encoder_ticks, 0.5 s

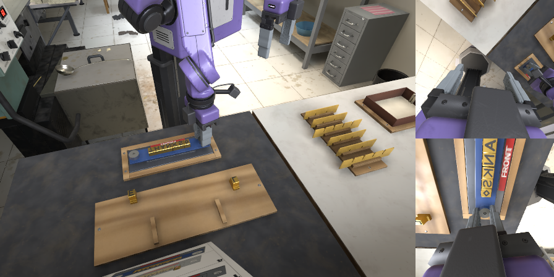R joints 154 -3 -16 131 31 -30 80, 375 -323 37, 0 0 -100, -96 28 0, 24. L joints 130 3 73 85 102 98 -137, 415 -82 231, 0 0 -100, 0 -100 0, 94. Torso joints 691. Base. Camera 720 -665 526, -48 51 -71, 73 68 -1
3797,2012,1866,3536,2400,1701,2955,24,3529,2078,2878,3018,3205,3166,492,94,691,0,0,2048

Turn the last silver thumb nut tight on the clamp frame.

3820,2000,1866,3541,2393,1683,2953,42,3530,2079,2878,3019,3205,3166,493,94,691,0,0,2048
